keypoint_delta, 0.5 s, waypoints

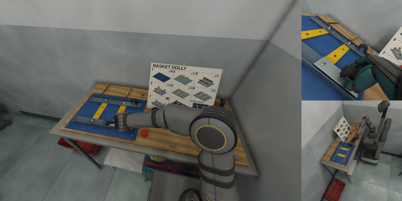R -145 555 371, -23 97 3, 17 1 99, 23, tips 12 21 104, 19 56 105, 5 56 105. Base. Head 11 45. Camera 1496, 0 71 71, 100 0 0

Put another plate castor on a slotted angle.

R500510500502499515497499487t503526490i499487496m500487495 B500500500
